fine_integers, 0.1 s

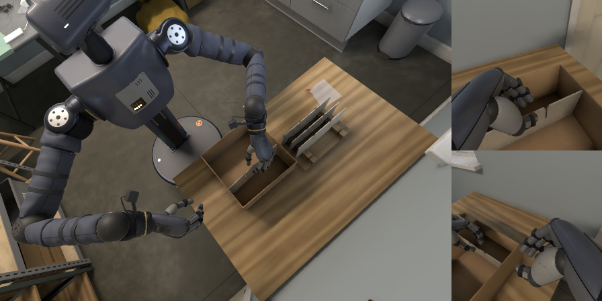R 536 -117 266, -15 65 -74, 97 23 0, 18, tips 15 30 124, 21 63 125, 4 63 125, -12 64 122, -28 66 109. L 549 114 135, 0 -52 -86, -99 14 -8, 18, tips 15 -31 124, 21 -63 125, 5 -63 125, -13 -64 122, -27 -66 109. Base. Camera 716 -26 924, -34 14 -93, 69 71 -14
53602,-11687,26593,-15580,-19605,-5973,1799,1513,3035,12385,2096,6335,12545,408,6333,12542,-1245,6356,12179,-2763,6561,10934,54882,11363,13487,17688,-20848,5790,1766,1480,-3056,12398,2113,-6342,12540,450,-6300,12538,-1298,-6360,12221,-2750,-6561,10897,0,0,0

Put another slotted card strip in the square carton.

53580,-11696,26573,-15582,-19607,-5972,1774,1521,3002,12393,2093,6357,12526,410,6356,12524,-1247,6349,12182,-2758,6557,10936,55493,13377,16774,17681,-20843,5788,1763,1465,-3066,12398,2115,-6336,12542,453,-6233,12533,-1296,-6366,12219,-2743,-6568,10895,16,0,3
